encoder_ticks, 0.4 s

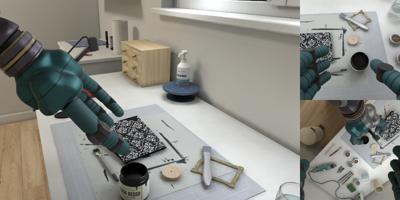R joints -38 45 -21 72 -4 72 -67, 737 64 513, 0 0 -100, 0 100 0, 202, tips 0 -119 232, 37 116 235, 0 116 235, -37 116 235. L joints 6 58 19 117 65 -66 57, 714 184 169, 48 42 -77, 66 -75 0, 101, tips 0 66 232, 37 -63 234, 0 -63 234, -37 -64 234. Torso joints 212. Camera 964 -273 465, -30 87 -39, 95 32 0
1618,2562,1806,2868,2002,2871,1285,202,0,-119,232,37,116,235,0,116,235,-37,116,235,2112,2711,2261,3374,2786,1299,2694,101,0,66,232,37,-63,234,0,-63,234,-37,-64,234,212

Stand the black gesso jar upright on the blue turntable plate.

1617,2561,1806,2868,2002,2871,1285,202,0,-119,232,37,116,235,0,116,235,-37,116,235,2091,2760,2284,3318,2830,1295,2685,101,0,66,232,37,-64,234,0,-63,234,-37,-64,234,211
